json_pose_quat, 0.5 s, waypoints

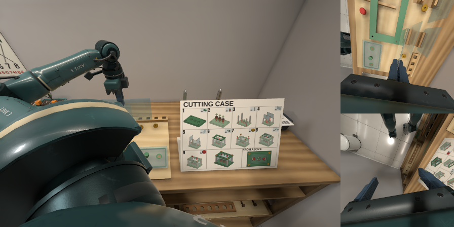R 329 -126 383, 0 0 -100, 0 100 0, 110. L 197 572 225, 0 1 -100, 56 83 1, 2. Base. Head 53 38. Camera 81 69 540, 47 62 -62, 80 -61 0
{"right": {"position": [0.329, -0.126, 0.383], "rotation": [0.000, 0.000, -1.000, 0.000], "gripper": 0.110}, "left": {"position": [0.197, 0.572, 0.225], "rotation": [0.004, -0.295, -0.955, -0.005], "gripper": 0.002}, "base": [0.000, 0.000, 0.000], "head": [0.920, 0.671]}

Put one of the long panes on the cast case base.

{"left": {"position": [0.385, 0.495, 0.262], "rotation": [0.000, -0.296, -0.955, -0.002], "gripper": 0.000}}
